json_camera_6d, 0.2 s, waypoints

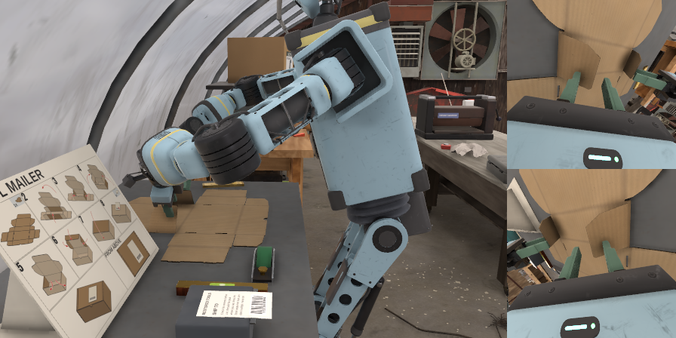R -214 60 1355, -3 92 -40, 5 40 91, 41. L -226 101 1189, 2 63 77, 5 -77 63, 41. Base. Camera 446, 0 -97 -24
{"right": {"position": [-0.214, 0.060, 1.355], "rotation": [-0.998, -0.010, 0.060, 0.051, 0.402, 0.914], "gripper": 0.041}, "left": {"position": [-0.226, 0.101, 1.189], "rotation": [-0.999, -0.023, 0.044, 0.046, -0.775, 0.631], "gripper": 0.041}, "base": [0.000, 0.000, 0.000]}

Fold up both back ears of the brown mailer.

{"right": {"position": [-0.215, 0.082, 1.341], "rotation": [-0.998, -0.008, 0.058, 0.051, 0.353, 0.934], "gripper": 0.041}, "left": {"position": [-0.224, 0.113, 1.211], "rotation": [-0.998, -0.012, 0.065, 0.050, -0.778, 0.627], "gripper": 0.040}, "base": [-0.001, 0.000, 0.000]}
